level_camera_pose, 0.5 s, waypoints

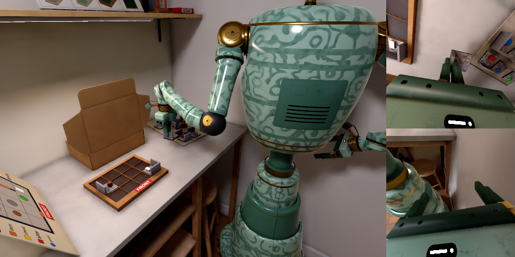R 589 533 857, -55 53 65, 62 -27 74, 110. L -125 483 913, 0 100 0, 47 0 88, 5. Base. Camera 1411, 0 45 89, 100 1 0
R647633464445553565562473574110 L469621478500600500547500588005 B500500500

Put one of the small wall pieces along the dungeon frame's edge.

L458621463501600500588500548000
